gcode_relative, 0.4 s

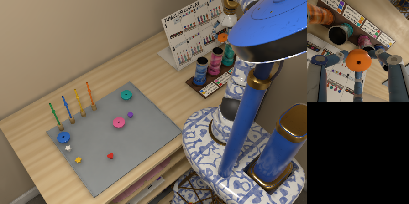R 409 -340 1083, 0 1 -100, -5 100 1, 51, tips 0 -32 146, 29 18 146, -30 18 146. Base. Camera -294 674 2084, 48 -38 -79, -64 -77 -2

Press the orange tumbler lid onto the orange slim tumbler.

G91 G1 X-3.9 Y-97.5 Z5.2 A0.0 B0.0 C0.0 S36.6
